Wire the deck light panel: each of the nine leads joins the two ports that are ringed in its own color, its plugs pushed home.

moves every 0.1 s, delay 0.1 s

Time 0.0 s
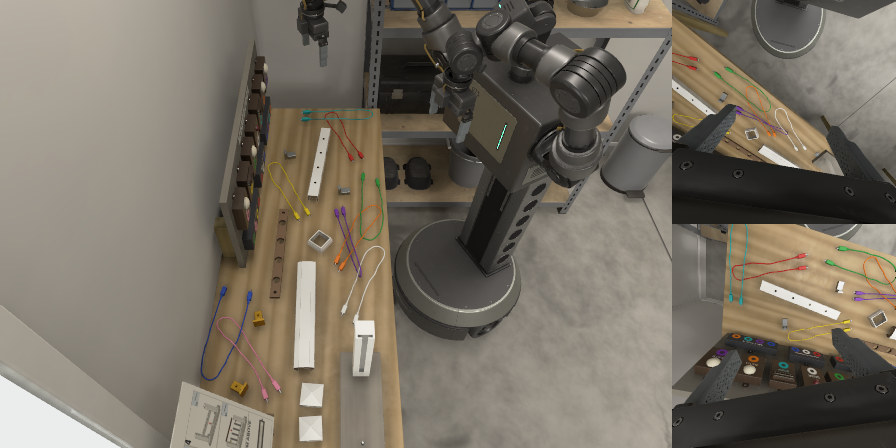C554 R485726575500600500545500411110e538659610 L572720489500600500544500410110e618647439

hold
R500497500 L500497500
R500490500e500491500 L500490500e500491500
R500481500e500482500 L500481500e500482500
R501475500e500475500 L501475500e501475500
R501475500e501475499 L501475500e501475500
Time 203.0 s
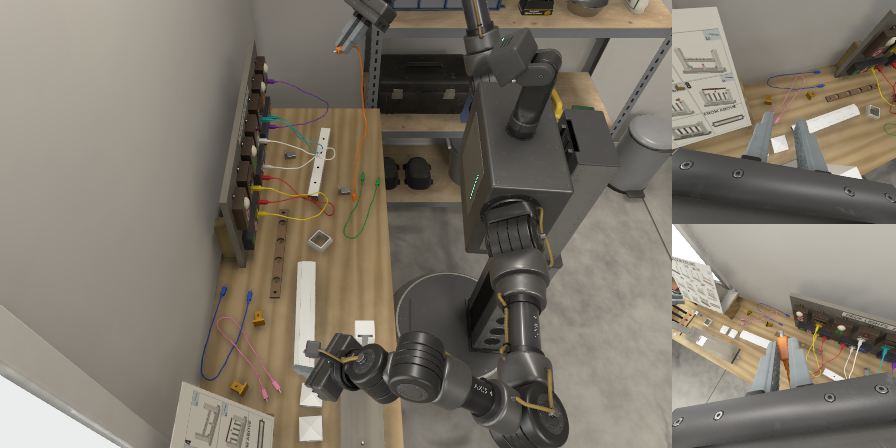C554 R503665493440569459444500583012e578641571 L482732339439571536551500586027e577712305

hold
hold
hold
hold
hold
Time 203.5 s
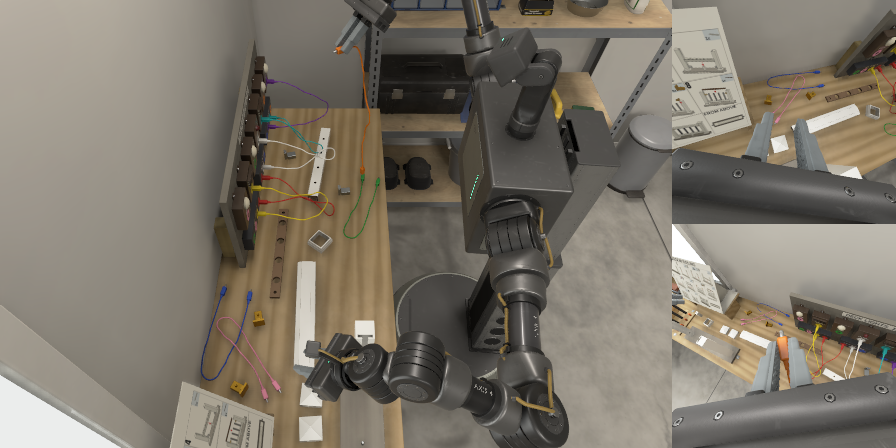C554 R503665493440569459444500583012e578641571 L482732339439571536551500586027e577712305

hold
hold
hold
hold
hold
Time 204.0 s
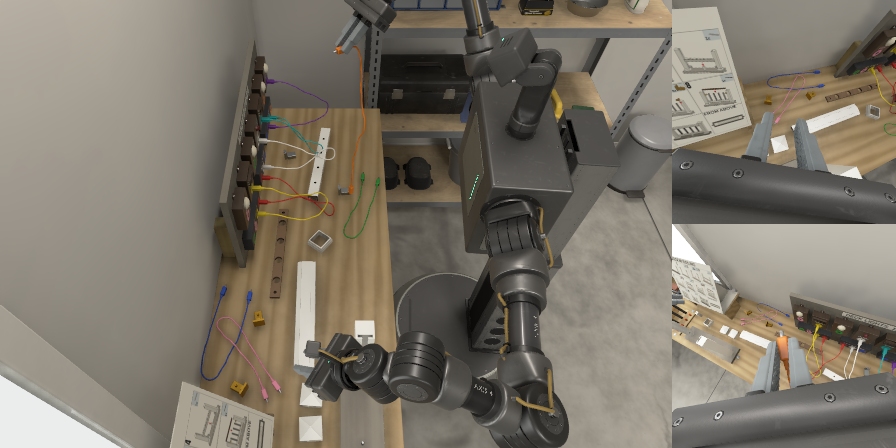C554 R503665493440569459444500583012e578641571 L482732339439571536551500586027e577712305

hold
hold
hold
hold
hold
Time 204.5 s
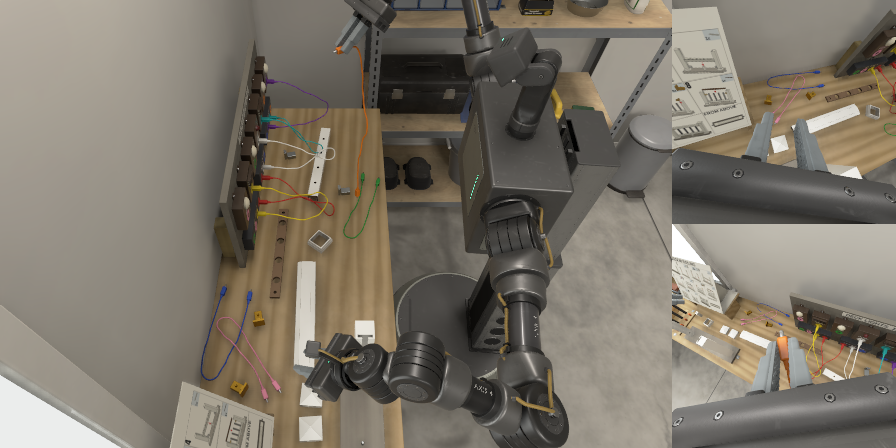C554 R503665493440569459444500583012e578641571 L482732339439571536551500586027e577712305

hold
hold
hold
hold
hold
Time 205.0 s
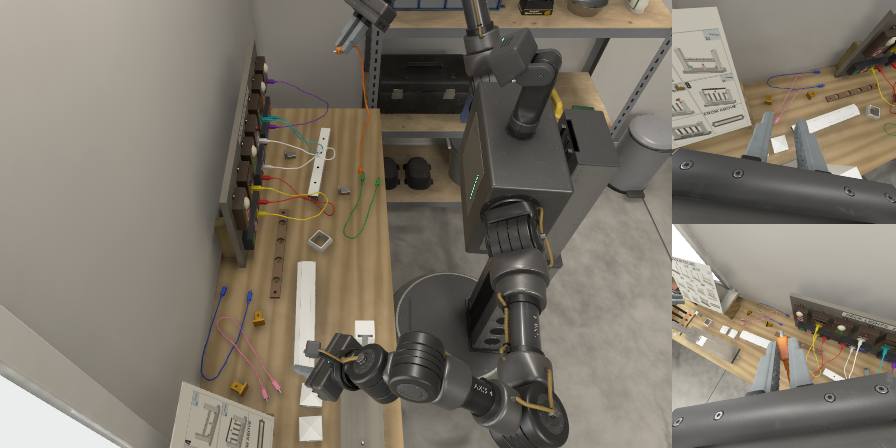C554 R503665493440569459444500583012e578641571 L482732339439571536551500586027e577712305

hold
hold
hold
R498503519500503500500e497508512
R496507538500507500500e500513523
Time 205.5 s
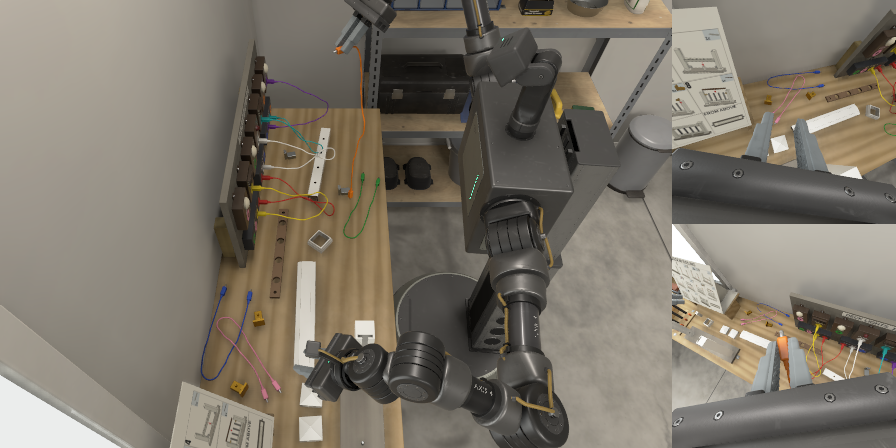C554 R503665493440569459444500583012e578641571 L482732339439571536551500586027e577712305

R495510555500510500500
R495511560500511500500
R496511561500511499500
R495511559501511499500
R494510558501511499500
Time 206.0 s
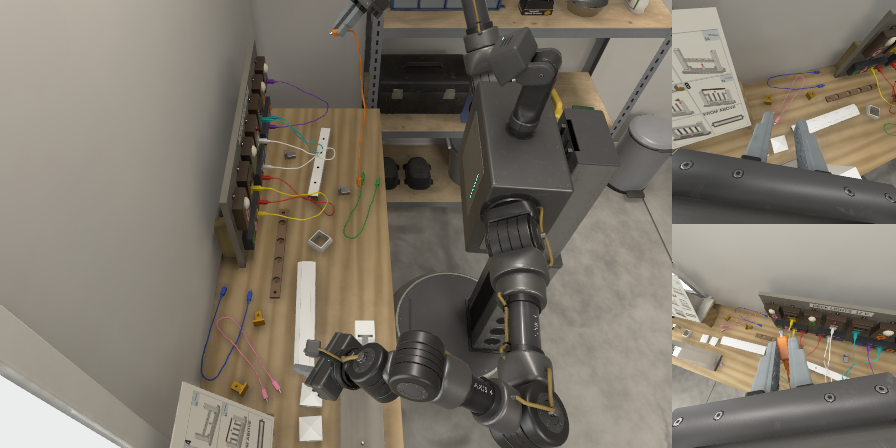C554 R501670520434569469458501591012e582648584 L482732339439571536551500586027e577711305

R494510558501511499500e515514521
R495511560500511499500e517513520
R495511561500512500500e517512518
R495510560500512500500e514513517
R495510560501511499500e511514515
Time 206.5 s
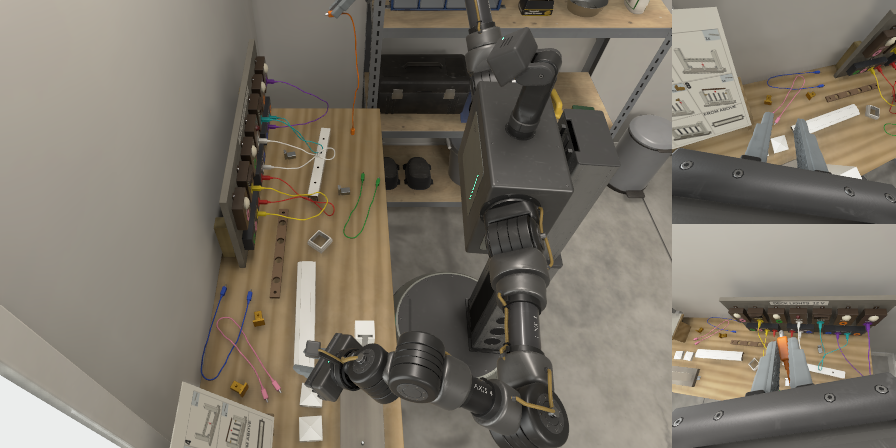C554 R499675549430569482476501597012e589655594 L482732339439571536551500586027e578711305

R495511559501511499500e508514514
R495512559501511499500e507515514
R495513558500511500500e506515513
R496516556500511500500
R497526546500509500500
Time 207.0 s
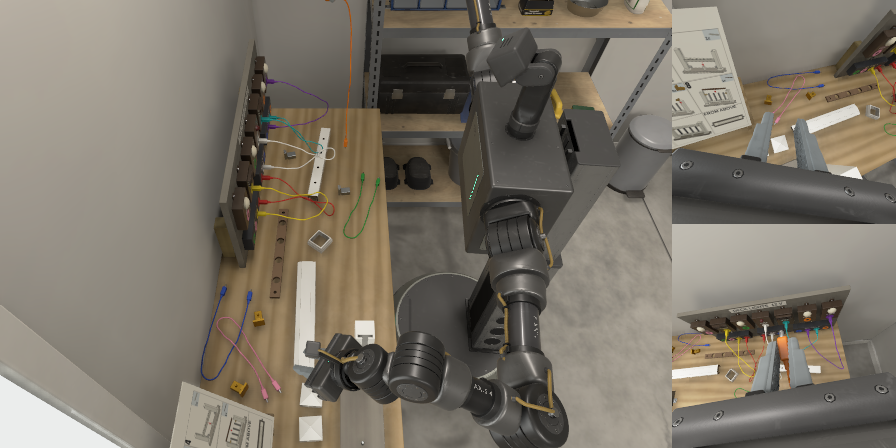C554 R497681577429570495494501600012e593663602 L482733339439571536551500586027e577712305

R498538532501506500500
R500547517501503500500
R504550506
R516550501
R528549501500500499500
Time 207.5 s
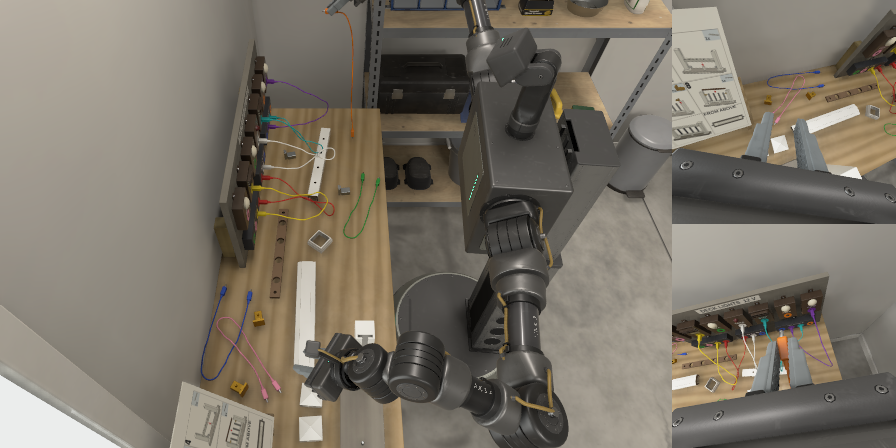C554 R497701589429570501501500600012e595676611 L482732339439571536551500586027e577712305

R538547502
R540546503
R537548504499500498500
R529550505
R507550508
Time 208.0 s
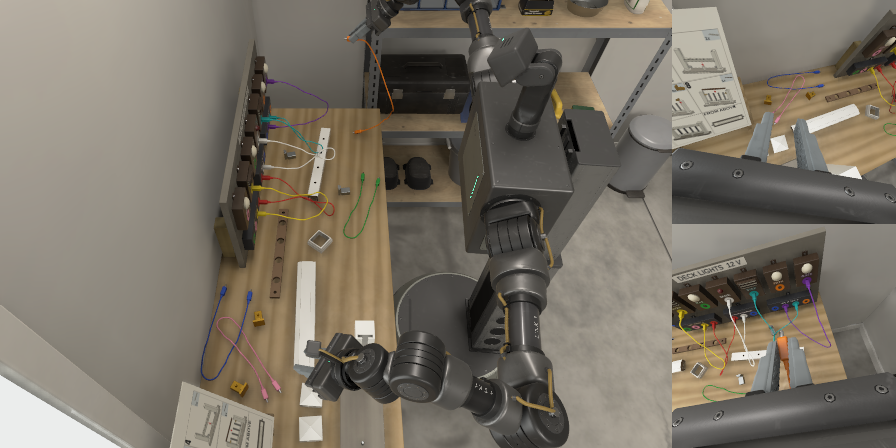C554 R514724590430571501502500600012e606699620 L482732339439571536551500586027e577712305

R483548511
R464543513500500499500
R454538513500500499500
R450534513
R450533513501500500500
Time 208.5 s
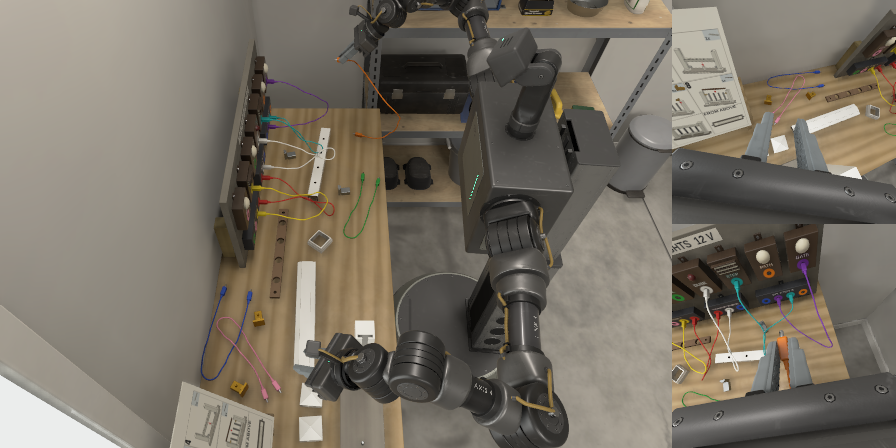C554 R503746595431573500501501600012e605708621 L482732339439571536551500586027e577712305

R451533513e466495495
R450533514500500500500
R449534514
R450534513500500500500
R455537512
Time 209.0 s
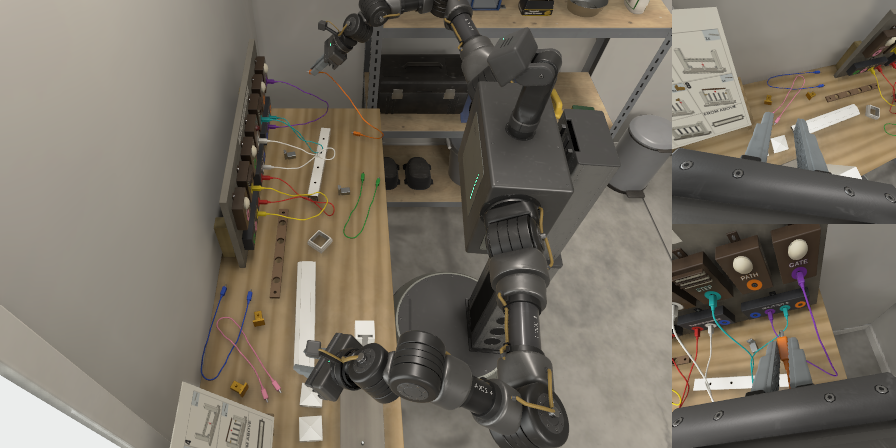C554 R479763602432574500501501600012e588704619 L482732339439571536551500586027e577712305

R460538511e460513488
R467541511e465518489
R473542510500500500500e469519489
R479543509
R483542508
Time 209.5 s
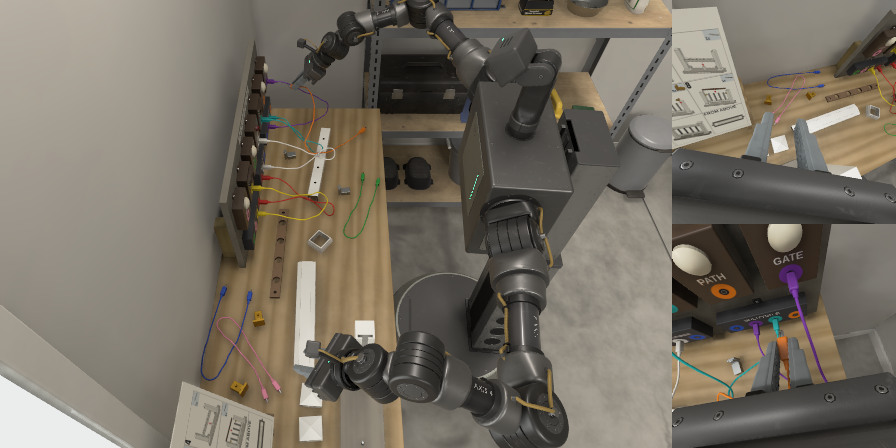C554 R463783608433574501502501600012e570710613 L482732339439571536551500586027e577712305

R485542507
R486542507500500500500
R486543508
R486541507
R483533505501500500500
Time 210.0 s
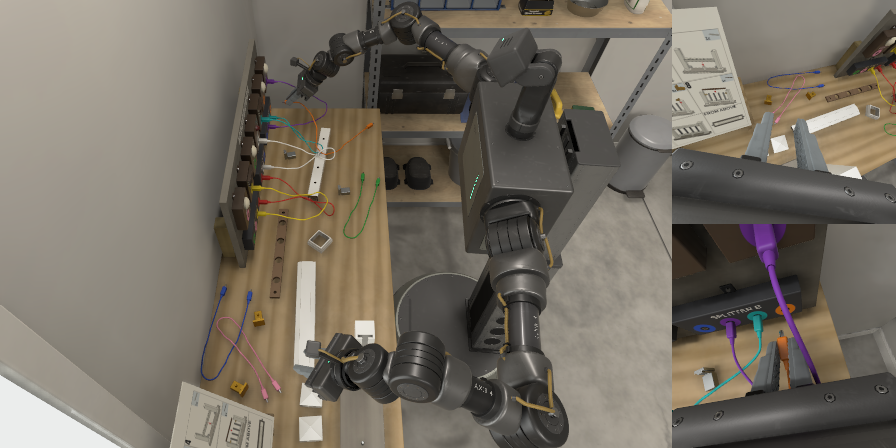C554 R456804612433575500501501600012e559721608 L482732339439571536551500586027e577712305

R482523503
R487511501
R495504500500500500500
hold
hold
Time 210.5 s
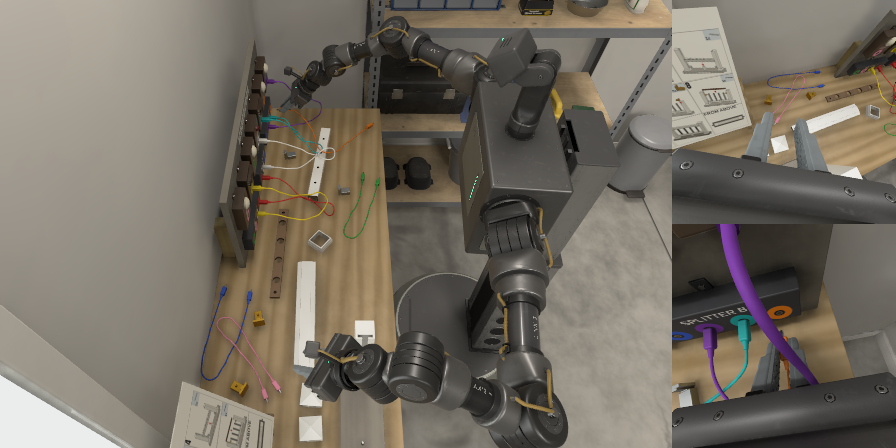C554 R450812613433575501501500600012e551729602 L482733339439571536551500586027e577712305

hold
hold
R492499501
R486499502
R483499501
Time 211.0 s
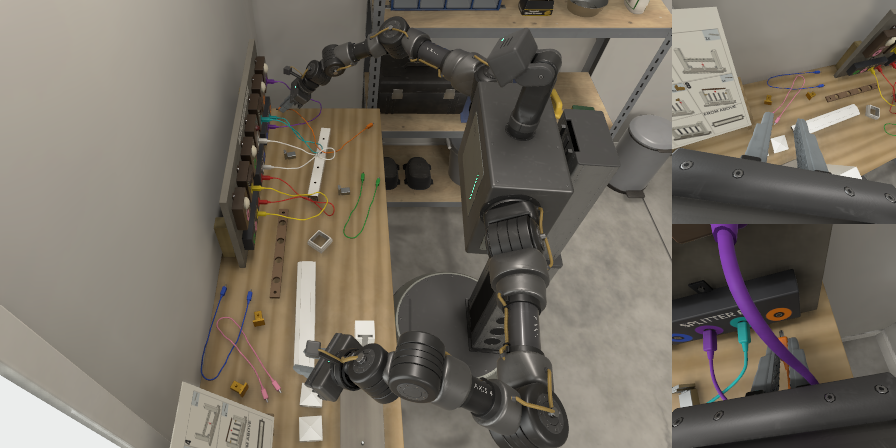C554 R450812613433575501501500600012e551729602 L482732339439571536551500586027e577712305

R486500500
R488499500
R491499500
R494499500
hold
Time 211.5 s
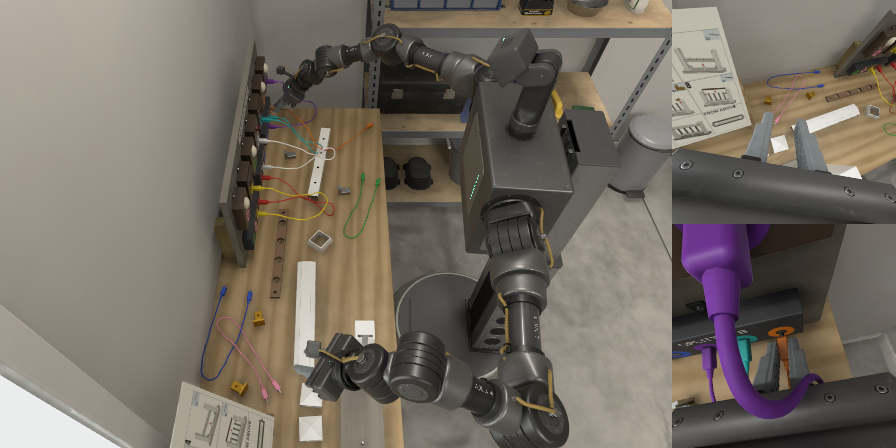C554 R444812614434575500501501600012e545732596 L482732339439571536551500586027e577712305

hold
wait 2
R492500500
R488500500
R485500500
R482500500
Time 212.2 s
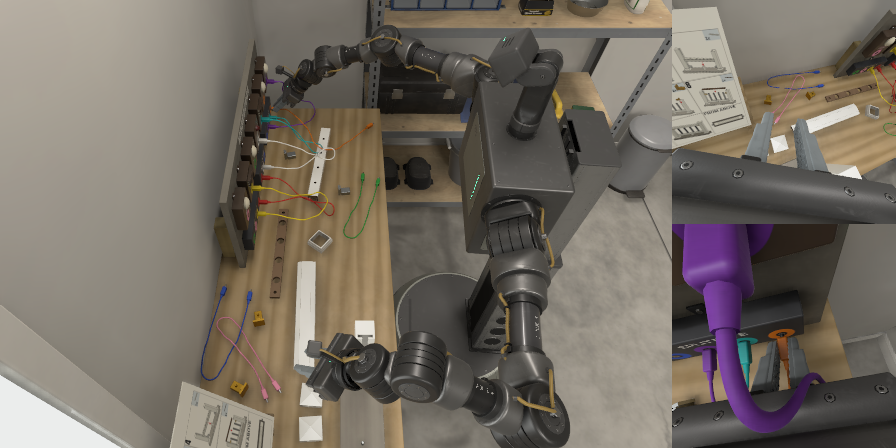C554 R443812614435576500501501600012e543732595 L483732339439571536551500586027e577712305

R483501501501501505500
R486501501501501508500
R485501500501500508500 L497501501
hold
R485501500500500502500
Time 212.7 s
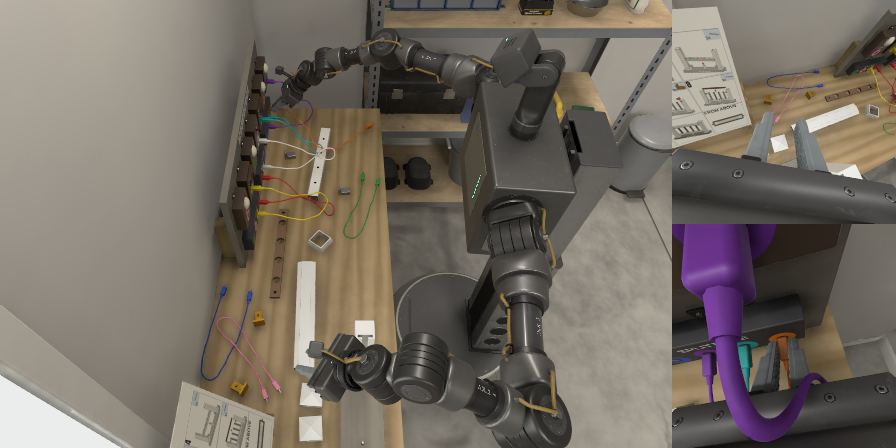C554 R442812614432574501502500600012e543734594 L483732339439570536551500586027e577712305

R485500500500500498500
R485499500501500496500
R485499500501500498500
R484500501501500502500 L495502502
R484500501501500505500
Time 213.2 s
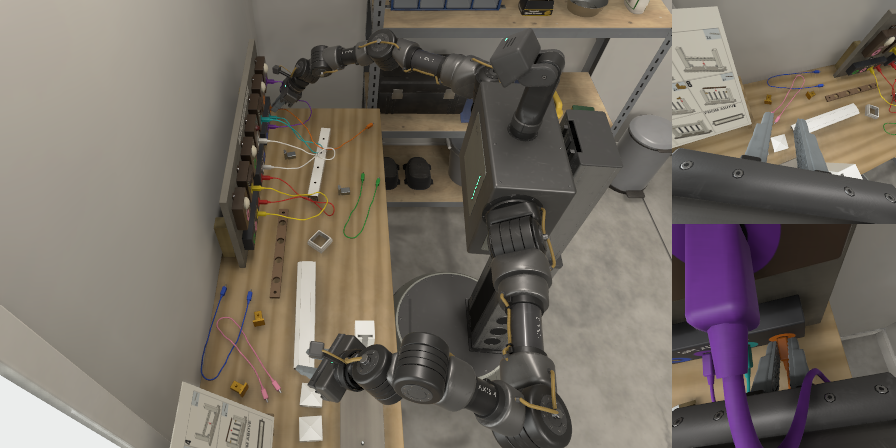C554 R442812614437578501501500600012e539733591 L483732338439570536551500586027e577712305

R489500501
R494500501
R497500500
R499500499500500503500
R499500499
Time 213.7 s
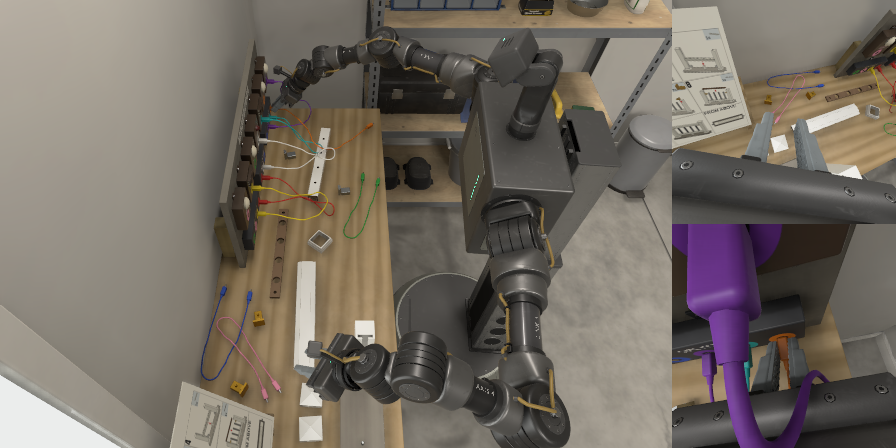C554 R442812614435576501501500600012e542732594 L483732339439571536551500586027e578712305

R499500500 L499500500
L499500501
R499500500500500501500
hold
hold
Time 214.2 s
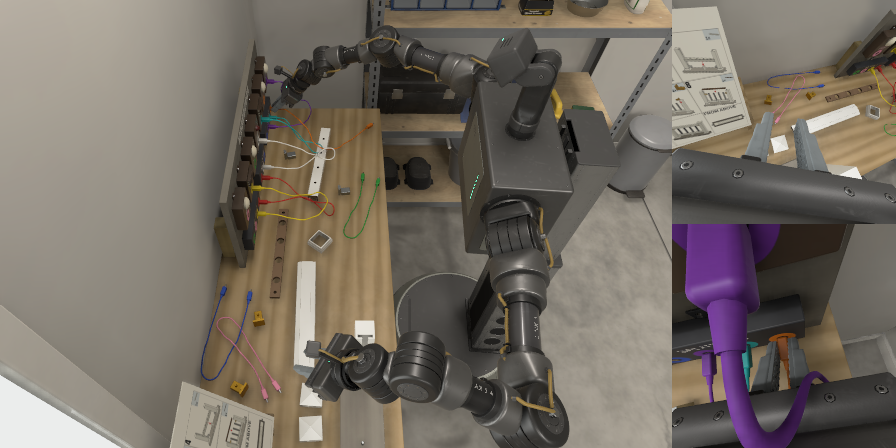C554 R442812614434575501501500600012e543732595 L482732339439571536551500586027e578712305

hold
R500500500500500500514 L500500499
R499500499
hold
L501500500
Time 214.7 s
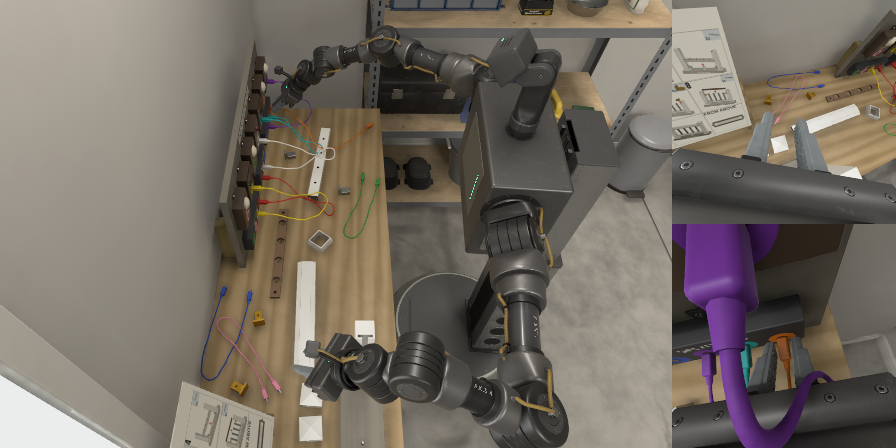C554 R442812614434575501502500600019e543732594 L482732339439571536551500586027e577712305

R500500500
hold
hold
R509490500
R518480500
R526470501500501500500
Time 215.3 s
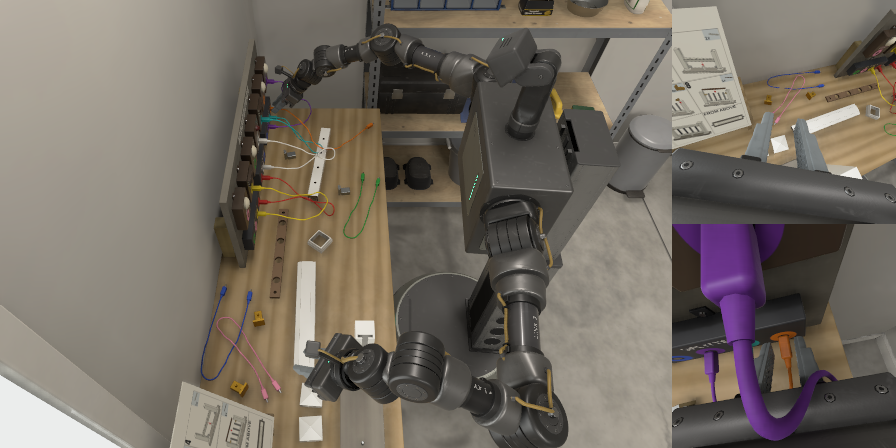C554 R444810613434575501502500600026e544731595 L482733339439571536551500586027e577712305

R529467500499502500500e532469527
R532464498499507499500
R533463497499514499500
R536462494500520498500
R537460494500524497500
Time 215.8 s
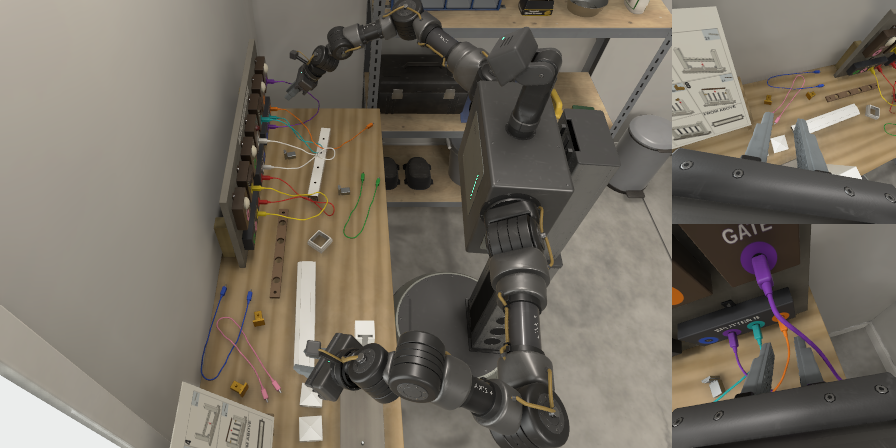C554 R459793613435575509514501599026e560717608 L482733339439571536551500586027e578711305

R539460493499527497500
R540464494498529497500e505475500
R539472495498530496500
R538480496499531496500
R537489497499531497500
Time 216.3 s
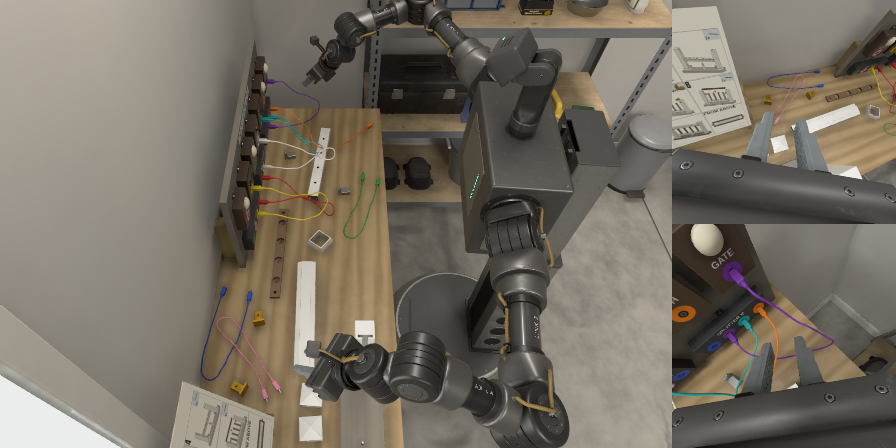C554 R478777609449579534557501582026e567706611 L482732339439571536551500586027e578712305

R536496498498531497500e481482485
R536501499497531497500e479478482
R536503499498532497500e478475479
R536506498498532498500e479478479
R535508498497532498500e480480479
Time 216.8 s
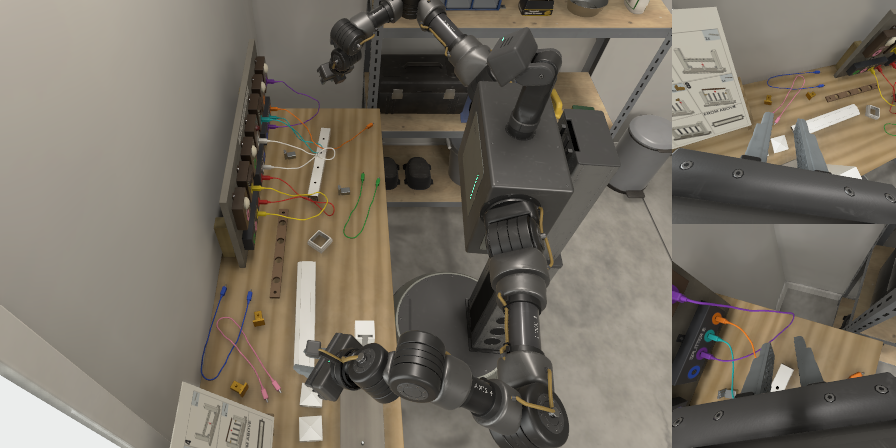C554 R495776608474582551590501544026e559697605 L482732339439571536551500586027e577712305

R535509498497532498500e483482481
R535509498497532498500e486485483
R535510497497531499500e489490486
R534511496497531500500e492493490
R534516496497531500500e494497494 L500499500
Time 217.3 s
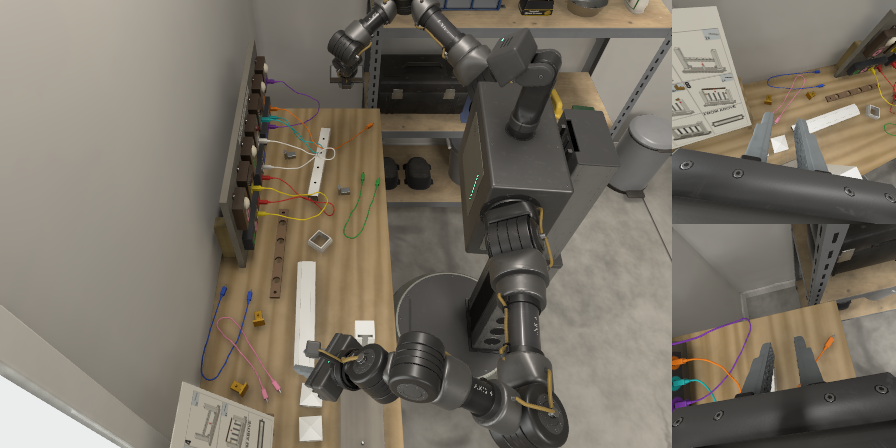C554 R512780607503585553600501494026e552689597 L482733339439571536551500586027e577712305

R533520496497531500500e494502496
R531528496497530500500e495512501
R529535496497530501500e497521506
R525543497497528501500e497528508
R521548498497525501500e498536510
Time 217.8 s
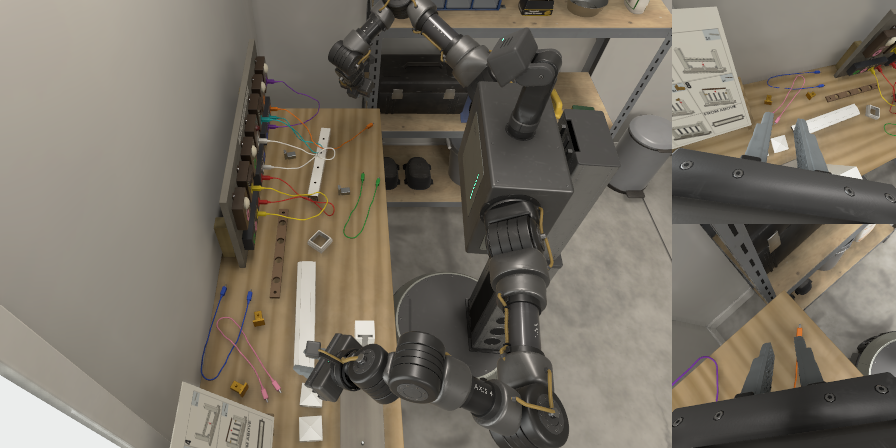C554 R527793604526587541584500446026e549692596 L482733339439571536551500586027e577712305

R516545499498520501500e499534509
R513537499499515501500e500528507
R507521500500509501500e500517504
R503508499e500508502
Re501500501
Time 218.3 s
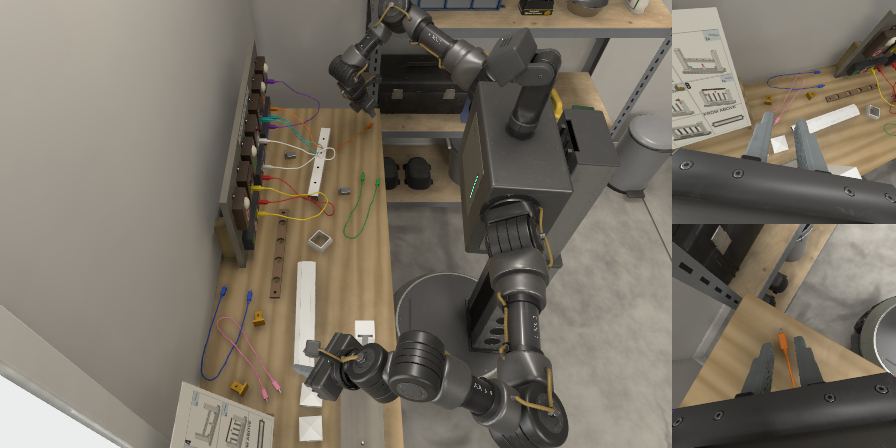C554 R534810604535588531566500425026e549706599 L482732339439571536551500586027e577712305

hold
hold
hold
R500514504499499500500
R500527506499498500500
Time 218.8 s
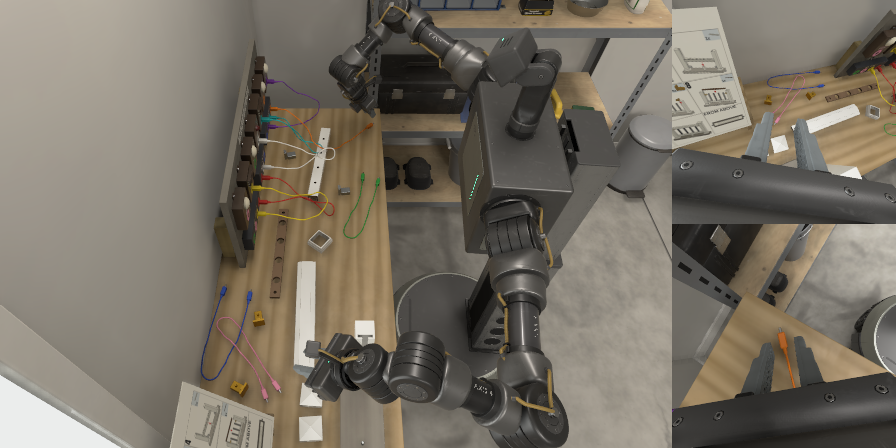C554 R533810604535588531566500425026e549706599 L482732339439571536551500586027e577712305

R500537508500498500500e496531500
R499537507500498500500e496531499
R500532505e497526499
R501524503e498521500
R501514500
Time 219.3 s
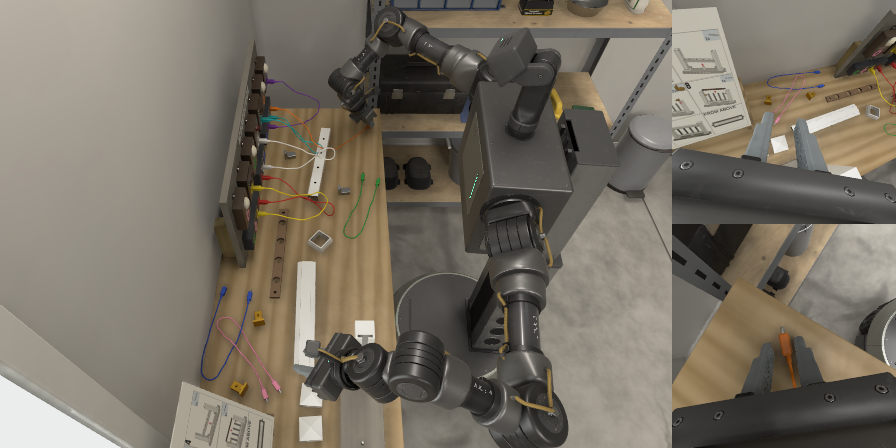C554 R533826607535588531568499427026e547718599 L482732339439571536551500586027e577712305

hold
hold
hold
R502500502500499500500
R503500503
R503499503
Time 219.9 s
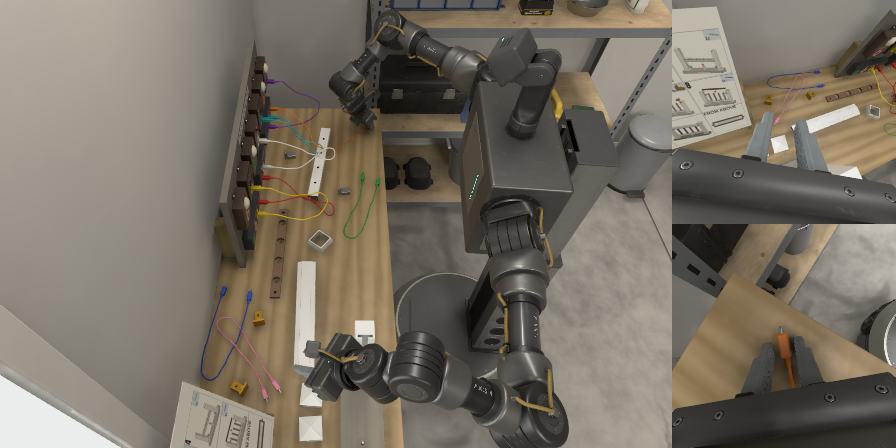C554 R534828607534588532569500427026e547722599 L482732339439571536551500586027e577712305

hold
R501500501
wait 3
R500500500501500500474
hold
hold
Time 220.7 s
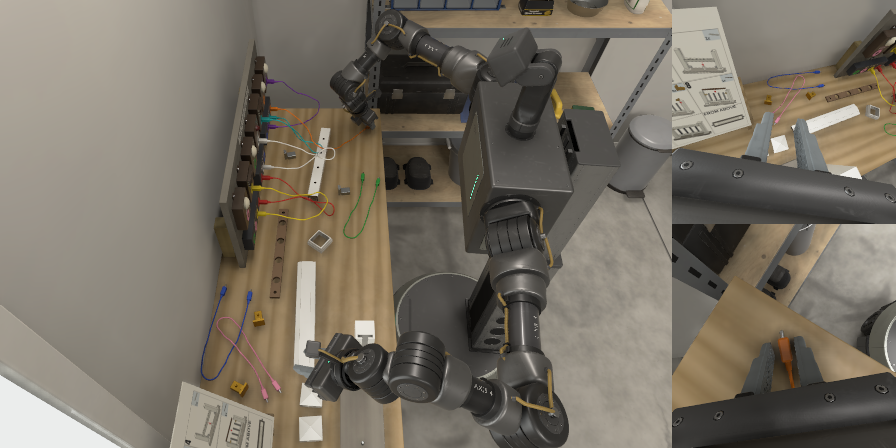C554 R535828608534588532569500427026e548721600 L482732339439571536551500586027e577712305

hold
hold
hold
R500486500
R500470500500498500500
R499456499500491500500
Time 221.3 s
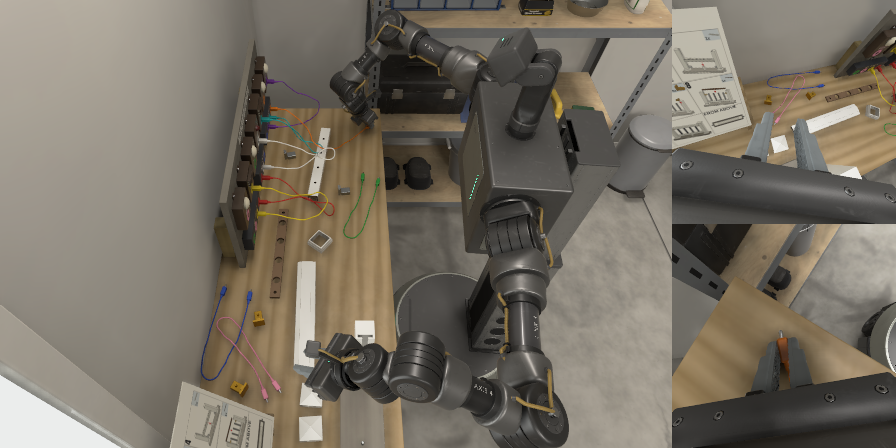C554 R535828608534588533569500427012e548721600 L482732339439571536551500586027e577712305

R499450499500482500500
R498448499500474500500
R497448499500470499500e519463508
R494453499501469499500e517466505
R488456497501468499500e514469502
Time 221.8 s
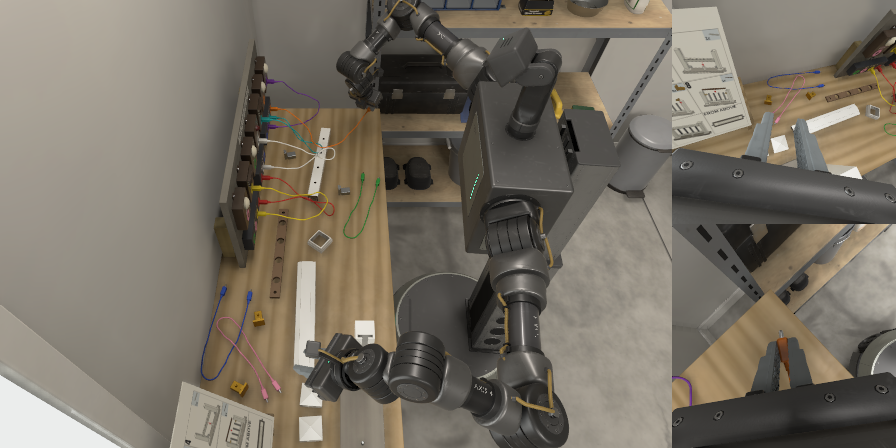C554 R534804607522588541588500452012e556705605 L482732339439571536551500586027e577712305

R481463496501468500500e512476501
R474469494501468500500e508480499
R466477493501469500500e504486498
R459482492500468500500e500491496
R453489491500468500500e497495496
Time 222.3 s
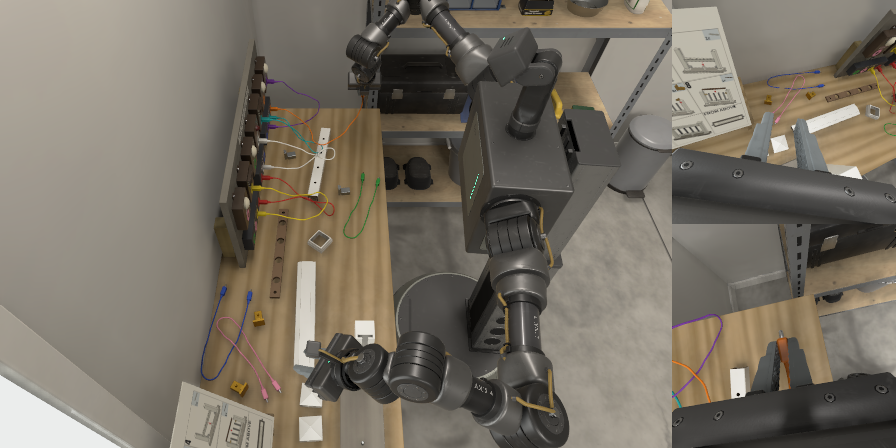C554 R524786605498588548600500504012e562693605 L482732339439571536551500586027e577712305

R448492490500468500500
R446494488501468501500
R446494487500468501500
R447495487500468501500e498513503
R447495488500468501500e498520505
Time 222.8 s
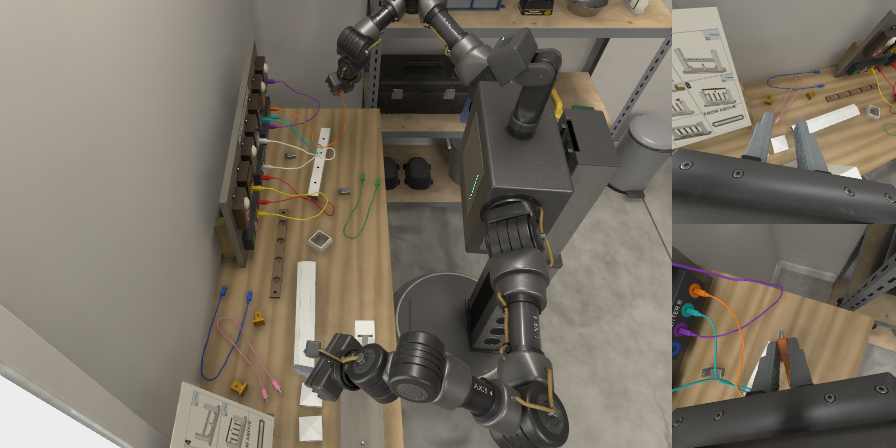C554 R499782600474587541584499555012e559692603 L482732339439571536551500586027e577712305

R447495488500468501500e497523505
R447495487500467501500e493520501
R448495486500468501500e491512497
R448496486500468501500e486505491
R450497486500468501500
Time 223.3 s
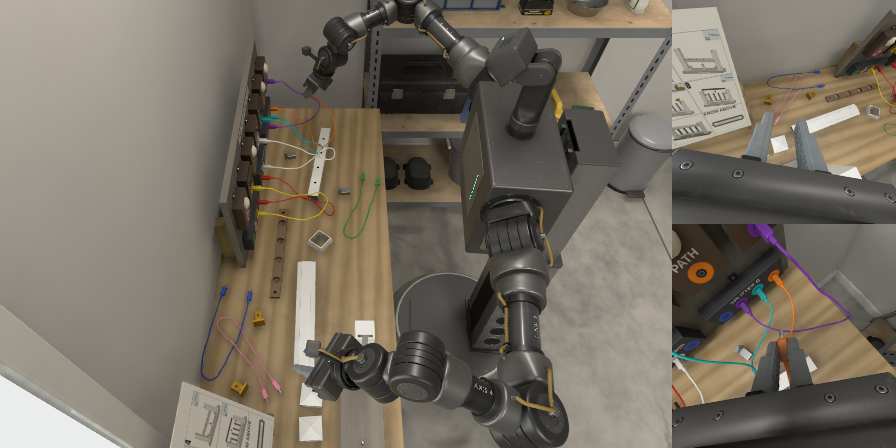C554 R476780595458587524548499588012e556700604 L482732339439571536551500586027e577712305

R452500487499470501500
R459504490499478501500
R468508494499487501500
R482507497500494501500
hold
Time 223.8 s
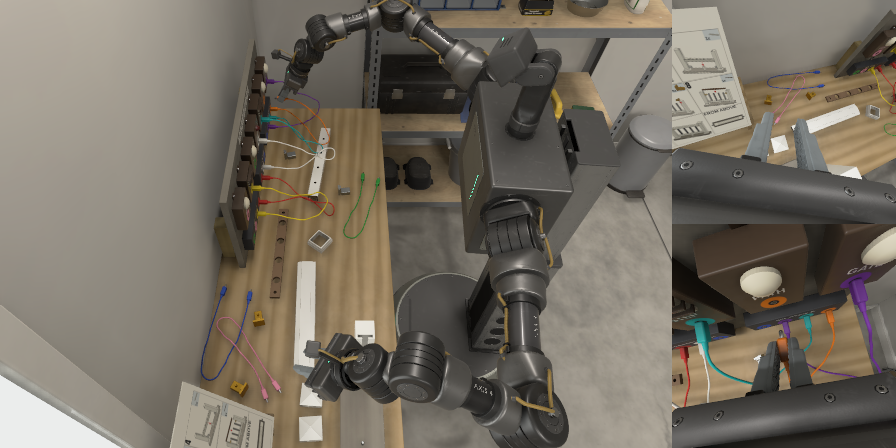C554 R452780589451587502503500600012e546703596 L482732339439571536551500586027e577712305

R500500500500500500500
hold
hold
hold
R493500501
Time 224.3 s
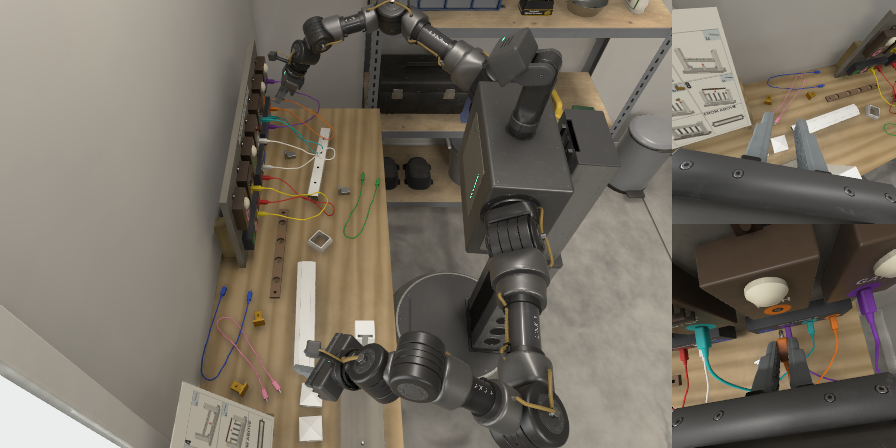C554 R450781589450587501501500600012e544704595 L482732339439571536551500586027e577712305

R486500502
R483500501
R485501500
R488501500
R491500500
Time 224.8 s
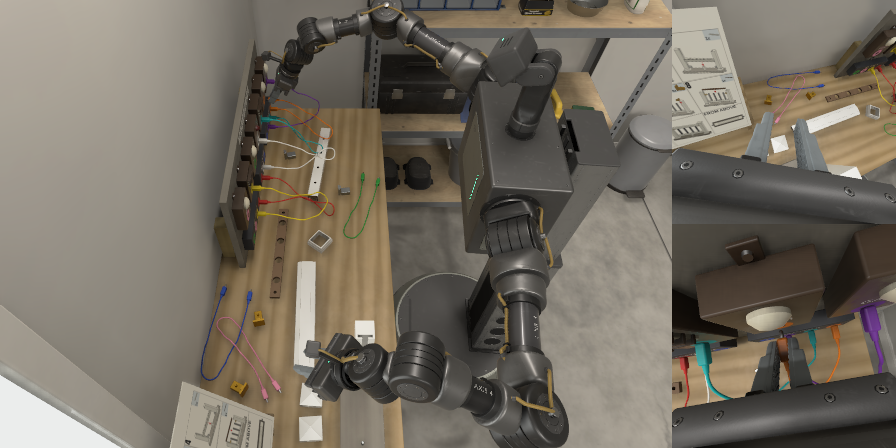C554 R444781589451587501501500600012e539705590 L482732339439571536551500586027e577712305

hold
hold
hold
R497500501
hold
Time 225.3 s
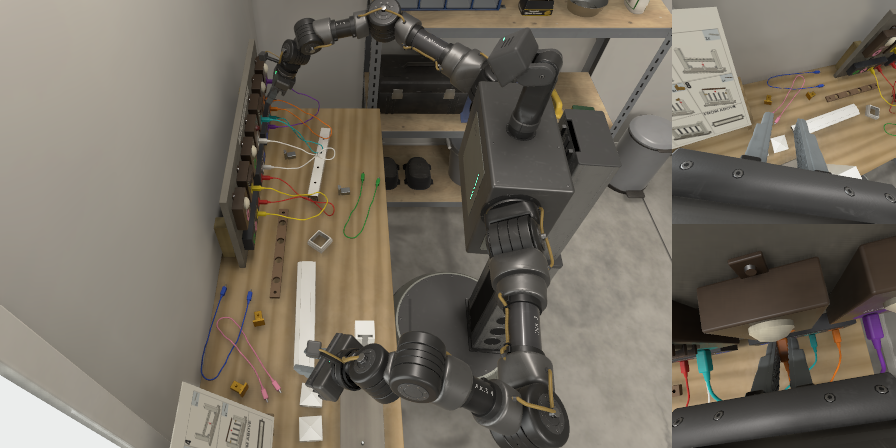C554 R443781589451587501501500600012e538706588 L482732339439571536551500586027e577712305

R494500501
R490500501
R486500501
R482500501
R483500501
hold
